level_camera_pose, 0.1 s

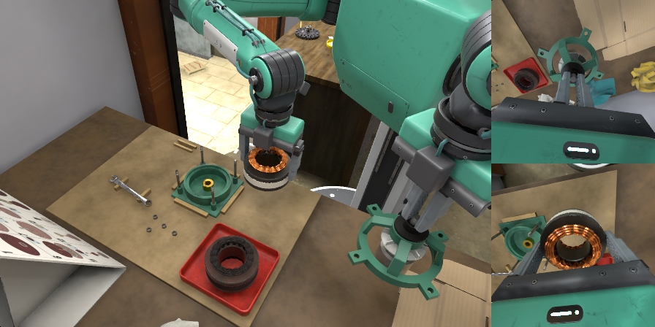R 57 493 512, 0 100 1, 87 1 -49, 100. L 220 334 259, 1 100 0, 46 0 -89, 11. Base. Camera 1446, 1 69 72, 100 -2 0
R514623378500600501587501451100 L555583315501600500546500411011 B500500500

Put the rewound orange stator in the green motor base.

R502617381500600501587501451090 L555583315501600500546500411000
